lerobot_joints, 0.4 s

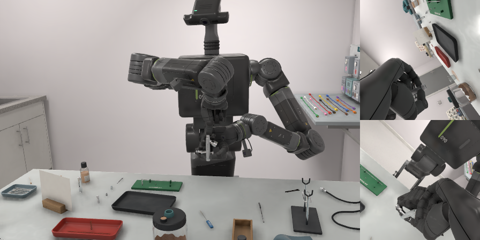R joints 102 5 -101 54 136 -115 -124, 436 -36 221, -5 -2 -100, -100 1 5, 0, tips 18 38 106, 19 52 108, 7 44 67, -10 41 60, -22 41 54. L joints 27 25 -45 122 38 -39 -78, 446 -44 152, 91 -33 -24, 34 94 0, 0, tips 18 -35 106, 19 -55 108, 7 -45 63, -10 -43 56, -22 -42 51. Torso joints 370. Base. Camera 1378 -68 502, -97 -5 -24, -4 100 -4
{"right_j1.pos": 101.5, "right_j2.pos": 4.9, "right_j3.pos": -100.7, "right_j4.pos": 54.3, "right_j5.pos": 136.2, "right_j6.pos": -114.9, "right_j7.pos": -124.4, "right_grip.pos": 0, "right_thumb_x.pos": 17.7, "right_thumb_y.pos": 37.7, "right_thumb_z.pos": 106.4, "right_index_x.pos": 19.4, "right_index_y.pos": 51.7, "right_index_z.pos": 108.2, "right_middle_x.pos": 6.7, "right_middle_y.pos": 43.7, "right_middle_z.pos": 67.2, "right_ring_x.pos": -9.8, "right_ring_y.pos": 41.4, "right_ring_z.pos": 60.2, "right_little_x.pos": -21.7, "right_little_y.pos": 40.6, "right_little_z.pos": 54.4, "left_j1.pos": 27.0, "left_j2.pos": 25.3, "left_j3.pos": -45.3, "left_j4.pos": 121.8, "left_j5.pos": 37.5, "left_j6.pos": -38.9, "left_j7.pos": -77.7, "left_grip.pos": 0, "left_thumb_x.pos": 18.3, "left_thumb_y.pos": -35.0, "left_thumb_z.pos": 105.9, "left_index_x.pos": 18.8, "left_index_y.pos": -54.5, "left_index_z.pos": 107.7, "left_middle_x.pos": 6.6, "left_middle_y.pos": -45.3, "left_middle_z.pos": 62.9, "left_ring_x.pos": -10.0, "left_ring_y.pos": -42.7, "left_ring_z.pos": 55.9, "left_little_x.pos": -22.0, "left_little_y.pos": -41.6, "left_little_z.pos": 50.5, "t1.pos": 369.5, "forward.pos": 0.0, "left.pos": 0.0, "turn_left.pos": 0.0}

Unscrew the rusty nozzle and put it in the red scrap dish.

{"right_j1.pos": 101.5, "right_j2.pos": 4.9, "right_j3.pos": -100.7, "right_j4.pos": 54.3, "right_j5.pos": 136.2, "right_j6.pos": -114.9, "right_j7.pos": -124.4, "right_grip.pos": 7, "right_thumb_x.pos": 17.7, "right_thumb_y.pos": 30.8, "right_thumb_z.pos": 106.4, "right_index_x.pos": 18.4, "right_index_y.pos": 62.1, "right_index_z.pos": 108.2, "right_middle_x.pos": 6.7, "right_middle_y.pos": 43.7, "right_middle_z.pos": 71.8, "right_ring_x.pos": -9.8, "right_ring_y.pos": 41.4, "right_ring_z.pos": 62.8, "right_little_x.pos": -21.2, "right_little_y.pos": 39.1, "right_little_z.pos": 56.9, "left_j1.pos": 27.0, "left_j2.pos": 25.3, "left_j3.pos": -45.3, "left_j4.pos": 121.8, "left_j5.pos": 37.6, "left_j6.pos": -38.8, "left_j7.pos": -77.7, "left_grip.pos": 0, "left_thumb_x.pos": 20.6, "left_thumb_y.pos": -55.0, "left_thumb_z.pos": 93.9, "left_index_x.pos": 24.0, "left_index_y.pos": -34.4, "left_index_z.pos": 89.9, "left_middle_x.pos": 6.6, "left_middle_y.pos": -45.4, "left_middle_z.pos": 63.0, "left_ring_x.pos": -10.5, "left_ring_y.pos": -42.2, "left_ring_z.pos": 56.5, "left_little_x.pos": -21.5, "left_little_y.pos": -41.6, "left_little_z.pos": 50.9, "t1.pos": 369.5, "forward.pos": 0.0, "left.pos": 0.0, "turn_left.pos": 0.0}
